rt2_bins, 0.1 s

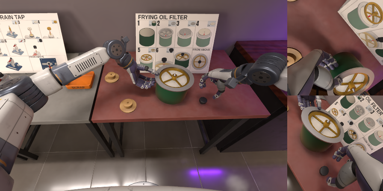R 502 -285 90, 0 0 -100, 89 45 0, 54, tips 15 12 124, 24 81 125, 6 81 125, -10 40 66, -21 39 60. L 581 -49 98, -11 -96 -25, -12 -24 96, 31, tips 15 -23 125, 21 -69 125, 4 -69 125, -12 -70 122, -28 -72 109. Base. Head 0 51. Camera 125 0 530, 62 0 -78, 0 -100 0

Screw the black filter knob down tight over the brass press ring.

0 128 128 124 128 127 122 112 128 128 128 128 128 128 128 128 128 128 128 128 128 128 128 128 128 128 128 128 128 212 128 128 128 128 128 128 128 128 128 128 128 128 128 128 128 128 128 128 128 128
